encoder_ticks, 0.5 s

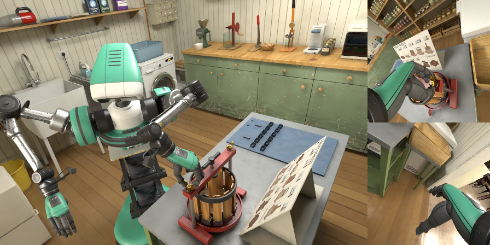R joints 32 127 -52 141 -129 12 -129, 367 -346 33, 0 0 -100, 97 26 0, 96, tips 15 -12 123, 21 105 125, 4 106 125, -12 107 122, -28 104 102. L joints 135 16 -110 74 87 -105 111, 612 117 261, 0 0 -100, -45 -89 0, 17, tips 16 -33 124, 24 -66 125, 7 -63 125, -10 -40 65, -21 -39 59. Torso joints 156. Base. Camera 1122 -40 808, -82 27 -50, 36 93 -10
2410,3493,1455,3657,581,2181,579,96,15,-12,123,21,105,125,4,106,125,-12,107,122,-28,104,102,3586,2233,801,2890,3040,858,3312,17,16,-33,124,24,-66,125,7,-63,125,-10,-40,65,-21,-39,59,156,0,0,2048

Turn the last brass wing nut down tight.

2409,3492,1457,3657,582,2182,579,96,15,-12,123,21,105,125,4,106,125,-13,107,122,-28,104,102,3587,2392,846,3073,2956,1048,3014,1,14,-38,122,23,-60,124,6,-61,123,-10,-40,60,-21,-39,54,155,0,0,2048
